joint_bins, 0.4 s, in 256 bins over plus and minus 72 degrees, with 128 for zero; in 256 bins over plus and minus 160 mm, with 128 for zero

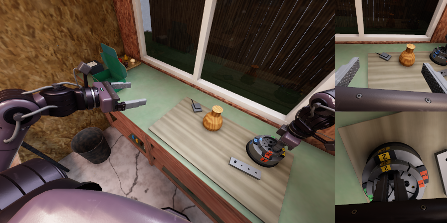R joints 100 44 -115 75 -74 11 59, 562 -323 98, 0 0 -100, -89 47 0, 9. L joints -33 45 62 144 -59 9 -99, 421 271 337, 79 -53 -31, -55 -84 4, 110. Torso joints 762. Base. Camera 128 30 632, 63 25 -74, 37 -93 0

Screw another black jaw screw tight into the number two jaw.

127 128 131 128 127 127 140 1 128 128 128 128 128 128 128 255 128 128 128 128
